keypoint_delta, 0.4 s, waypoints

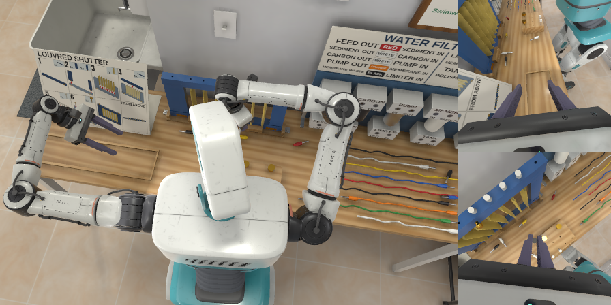R 45 1074 599, 19 97 12, 55 0 -83, 12. L -401 1194 594, 66 75 -10, -15 0 -99, 70. Base. Camera 2106, 0 91 42, 100 0 0

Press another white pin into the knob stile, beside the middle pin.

R458445562482497510482498543 L500500500500500500500500500 B500500500
